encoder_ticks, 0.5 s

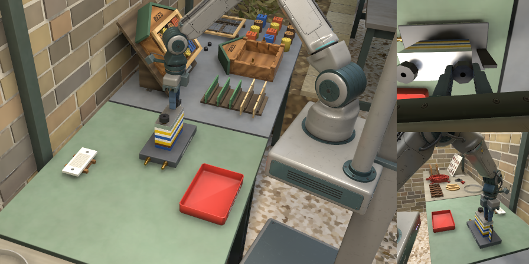R joints 16 43 44 104 -39 49 -150, 545 142 151, 0 0 -100, 29 -96 0, 31. Torso joints 571. Base. Camera -134 1168 944, 40 -70 -60, -85 -52 5
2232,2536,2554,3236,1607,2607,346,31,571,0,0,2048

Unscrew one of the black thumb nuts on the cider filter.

2215,2523,2528,3235,1633,2599,440,46,571,0,0,2048
